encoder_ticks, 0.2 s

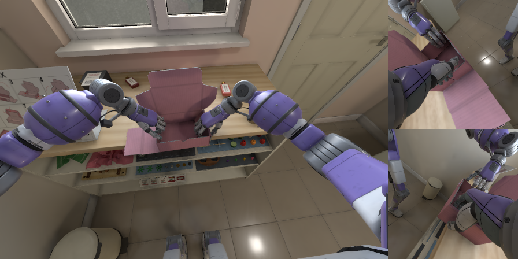R joints 54 35 -45 86 87 -77 -68, 436 -104 899, -1 7 -100, -14 99 7, 37, tips 15 33 124, 21 85 125, 4 84 125, -13 80 122. L joints 65 43 -60 96 75 -72 -47, 460 150 921, 10 24 -96, -5 97 24, 0, tips 65 -95 79, 24 -81 104, 5 -85 112, -13 -79 106. Torso joints 506. Base. Head -6 54. Camera 110 -8 1391, 58 -6 -81, -10 -99 0
2659,2449,1532,3026,3043,1166,1269,37,15,33,124,21,85,125,4,84,125,-13,80,122,2789,2543,1364,3143,2896,1228,1514,0,65,-95,79,24,-81,104,5,-85,112,-13,-79,106,506,0,0,2048,1980,2664

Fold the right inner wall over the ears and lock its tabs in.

2665,2448,1533,3023,3045,1163,1269,30,15,37,122,20,80,125,4,83,125,-12,79,122,2790,2528,1344,3120,2867,1218,1523,0,64,-96,79,26,-88,109,3,-90,114,-14,-79,107,505,0,0,2048,1980,2664
